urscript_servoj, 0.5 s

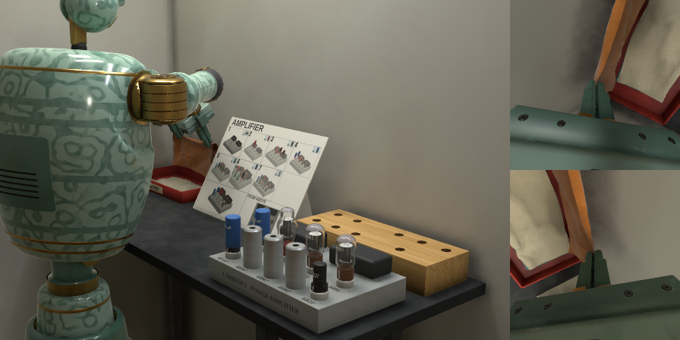R joints 98 -8 -103 46 97 -90 20, 661 1 166, 44 -19 -87, 80 -36 48, 2. L joints 94 17 -92 44 107 -66 -70, 737 161 167, 44 -21 -87, -80 35 -49, 2. Torso joints 317. Base. Camera -1261 -1157 624, 86 44 -24, 46 -89 0
servoj([1.7146, -0.1410, -1.8062, 0.8009, 1.6929, -1.5649, 0.3498]) # right
rq_move(250) # right
servoj([1.6368, 0.3035, -1.5976, 0.7639, 1.8651, -1.1460, -1.2175]) # left
rq_move(251) # left
set_torso([0.317])
set_base([0.000, 0.000, 0.0000])

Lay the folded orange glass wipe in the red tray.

servoj([1.6920, -0.1432, -1.8236, 0.7814, 1.6460, -1.5273, 0.3372]) # right
rq_move(245) # right
servoj([1.6121, 0.2747, -1.5941, 0.7151, 1.8325, -1.0934, -1.2454]) # left
rq_move(247) # left
